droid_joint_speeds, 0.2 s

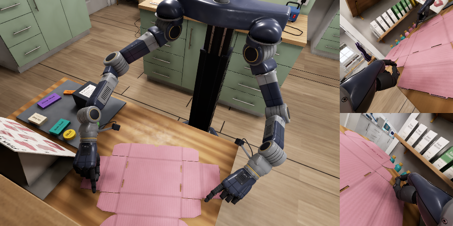R joints 30 67 -77 43 97 -30 -38, 746 -186 875, 29 17 -94, 82 47 34, 0, tips 33 78 94, 29 107 124, 6 40 64, -10 38 59, -22 37 55. L joints 61 41 -61 82 67 -52 -36, 597 264 874, 30 -17 -94, -81 47 -34, 0, tips 33 -78 94, 29 -110 121, 5 -40 64, -10 -38 58, -22 -38 54. Torso joints 565. Base. Camera 938 194 1609, -62 -27 -73, -44 90 4

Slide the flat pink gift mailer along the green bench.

[-0.04, -0.10, 0.07, -0.09, 0.03, 0.03, -0.17, 1.00, 0.000, 0.000, 0.000, 0.000, 0.000, 0.000, 0.000, 0.000, 0.000, 0.000, 0.000, 0.000, 0.000, 0.000, 0.000, -0.01, -0.10, -0.03, -0.06, -0.03, 0.08, -0.09, 1.00, 0.000, 0.000, 0.000, 0.000, 0.000, 0.000, 0.000, 0.000, 0.000, 0.000, 0.000, 0.000, 0.000, 0.000, 0.000, 0.000, 0.000, 0.000, 0.00]
